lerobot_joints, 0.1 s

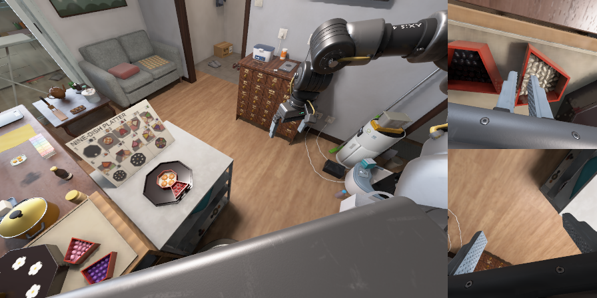R joints 121 49 -119 120 -76 15 158, 454 -343 364, 0 0 -100, 0 100 0, 110. L joints 75 92 -133 47 -42 36 -80, 123 864 149, 0 -1 -100, 64 -77 0, 17. Torso joints 822. Base. Head -14 52. Camera 123 -17 770, 59 -15 -79, -24 -97 0
{"right_j1.pos": 121.3, "right_j2.pos": 48.8, "right_j3.pos": -119.3, "right_j4.pos": 119.7, "right_j5.pos": -75.8, "right_j6.pos": 15.1, "right_j7.pos": 157.6, "right_grip.pos": 100, "left_j1.pos": 75.3, "left_j2.pos": 92.0, "left_j3.pos": -133.2, "left_j4.pos": 46.6, "left_j5.pos": -41.6, "left_j6.pos": 36.2, "left_j7.pos": -79.6, "left_grip.pos": 15, "t1.pos": 821.6, "forward.pos": 0.0, "left.pos": 0.0, "turn_left.pos": 0.0, "pan.pos": -13.8, "tilt.pos": 52.2}

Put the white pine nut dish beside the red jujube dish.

{"right_j1.pos": 121.3, "right_j2.pos": 48.8, "right_j3.pos": -119.3, "right_j4.pos": 119.8, "right_j5.pos": -75.8, "right_j6.pos": 15.0, "right_j7.pos": 157.6, "right_grip.pos": 100, "left_j1.pos": 74.5, "left_j2.pos": 91.9, "left_j3.pos": -134.9, "left_j4.pos": 48.1, "left_j5.pos": -37.6, "left_j6.pos": 35.7, "left_j7.pos": -76.5, "left_grip.pos": 0, "t1.pos": 821.6, "forward.pos": 0.0, "left.pos": 0.0, "turn_left.pos": 0.0, "pan.pos": -13.8, "tilt.pos": 52.2}
